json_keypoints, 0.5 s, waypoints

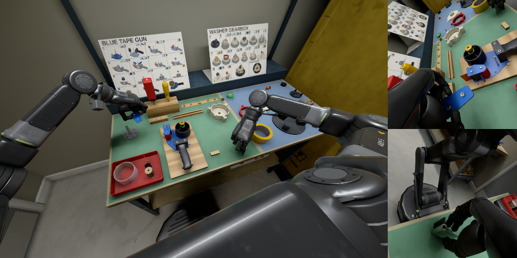R 286 -361 46, 0 0 -100, -60 80 0, 17, tips 15 31 125, 24 63 125, 6 63 125, -10 41 66, -21 39 60. L 537 47 156, 0 0 -100, -19 98 0, 18, tips 18 -24 106, 17 -68 108, 6 -45 65, -10 -42 58, -22 -41 53. Base. Head -22 51. Camera 67 -31 577, 58 -24 -78, -38 -93 0
{"right": {"points": [285.2, -360.9, 165.7, 296.6, -375.7, 45.7, 274.5, -346.0, 45.6], "thumb": [14.8, 30.9, 124.9], "index": [23.5, 62.9, 125.4], "middle": [6.3, 63.0, 125.3], "ring": [-9.8, 40.7, 66.4], "little": [-20.9, 38.8, 59.7]}, "left": {"points": [537.2, 46.9, 276.0, 533.8, 65.4, 156.0, 541.0, 28.4, 156.0], "thumb": [17.5, -23.8, 106.1], "index": [17.0, -68.2, 108.3], "middle": [6.4, -44.9, 65.1], "ring": [-9.7, -42.4, 58.0], "little": [-21.7, -41.1, 52.8]}, "base": [0.0, 0.0, 0.000], "head": [-0.388, 0.885]}

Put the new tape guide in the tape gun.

{"right": {"points": [285.1, -361.0, 165.8, 291.4, -368.9, 45.8, 279.5, -352.9, 45.8], "thumb": [14.9, 42.2, 124.4], "index": [23.6, 52.2, 125.6], "middle": [6.3, 52.7, 125.4], "ring": [-9.9, 40.7, 66.6], "little": [-21.1, 39.3, 59.5]}, "left": {"points": [537.2, 46.8, 275.9, 534.1, 63.4, 155.9, 540.6, 30.2, 155.9], "thumb": [17.4, -25.6, 104.8], "index": [18.0, -63.3, 106.1], "middle": [6.5, -44.9, 65.0], "ring": [-9.8, -42.6, 57.9], "little": [-21.5, -41.1, 52.8]}, "base": [-0.1, -0.2, 0.000]}
